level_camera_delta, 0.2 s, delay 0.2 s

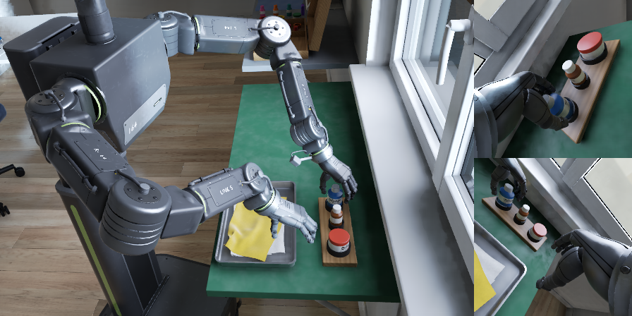R 61 764 699, 0 100 0, 100 0 0, 65, tips 12 0 104, 18 78 106, 4 78 106, -11 79 102, -23 80 90. L 200 834 895, 0 100 0, -82 0 58, 55, tips 13 -5 104, 18 -73 106, 3 -72 105, -10 -71 102, -24 -75 92. Base. Camera 901, -5 61 79, 100 9 0

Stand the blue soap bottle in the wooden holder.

R500500500500500500501t500500500i500500500m500500500r500500500l501500500 L500479500500500500501t500500500i500500499m500499500r500498500l500499500 B500500500
